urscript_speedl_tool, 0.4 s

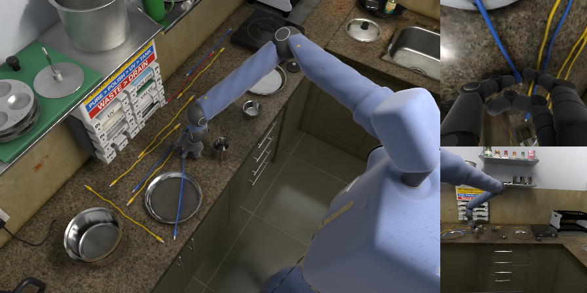R -157 1486 957, -27 93 24, -84 -35 41, 0, tips 0 -9 169, 15 28 178, -15 -25 119. Base. Camera 1502, 0 83 55, 100 0 0

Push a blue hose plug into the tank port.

speedl(in_tool([0.001, -0.001, 0.002, 0.00, 0.00, 0.00]), a=5)
rq_move(255)
set_thumb([0.000, 0.002, -0.011])
set_index([0.000, 0.000, 0.000])
set_middle([0.000, 0.000, 0.000])
set_base([0.000, 0.000, 0.000])
